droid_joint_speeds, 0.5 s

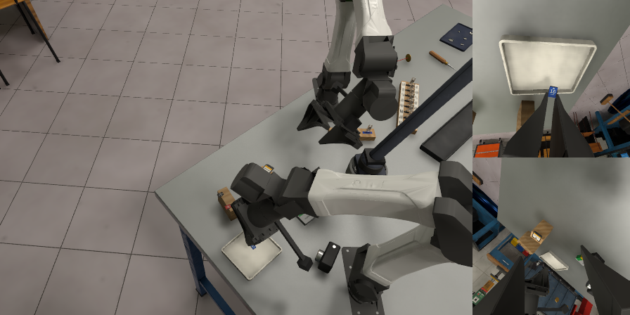R joints 92 -12 123 49 127 -7, 157 -51 123, 59 30 -75, -80 6 -60, 75. L joints 24 -15 135 34 90 -29, 311 211 54, 40 -17 -90, 75 63 21, 10. Camera 345 549 834, 0 -59 -81, -100 -1 0

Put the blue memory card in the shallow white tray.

[0.00, 0.00, 0.00, 0.00, 0.00, 0.00, 0.00, 0.00, 0.07, 0.17, -0.23, -0.01, 0.00, 0.90]
